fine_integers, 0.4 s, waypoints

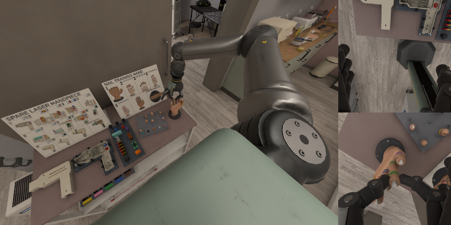R 531 -376 196, 3 3 -100, 75 65 4, 11, tips 0 -15 144, 23 79 144, 0 13 145, -23 79 145. L 425 339 391, 0 0 -100, 0 -100 0, 126, tips 0 76 145, 23 -74 147, 0 -74 147, -23 -74 147. Base. Head -35 53. Camera 113 -42 746, 49 -34 -80, -57 -82 0
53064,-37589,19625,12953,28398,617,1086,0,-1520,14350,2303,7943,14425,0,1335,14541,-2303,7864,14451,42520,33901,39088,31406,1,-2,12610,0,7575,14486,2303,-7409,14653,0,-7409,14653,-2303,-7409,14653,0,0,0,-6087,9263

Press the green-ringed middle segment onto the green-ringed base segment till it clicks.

53135,-37577,19118,12948,28403,613,0,0,-23,13688,2303,7750,14487,0,-960,13399,-2303,7845,14454,42637,33863,39065,31410,-1,-7,12610,0,7575,14485,2303,-7410,14652,0,-7410,14652,-2303,-7410,14652,-1,-18,2,-6081,9262
